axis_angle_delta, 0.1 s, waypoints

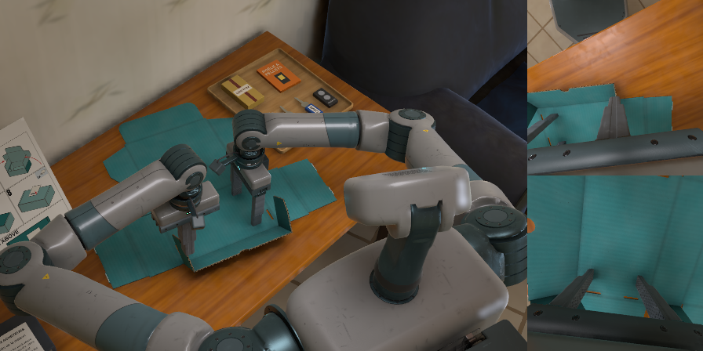R 607 -82 15, 0 0 -100, 100 -1 0, 89. L 507 115 100, -1 0 -100, 0 100 0, 0. Base. Camera -324 468 1420, 54 -34 -77, -49 -87 5

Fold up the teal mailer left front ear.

right position: -0.2 -0.1 -1.4; rotation: -0.16 -0.06 0.98 1.5; gripper: 9.0
left position: 4.4 0.5 -1.0; rotation: -0.99 -0.15 -0.03 2.0
base: 0.0 0.0 -0.1
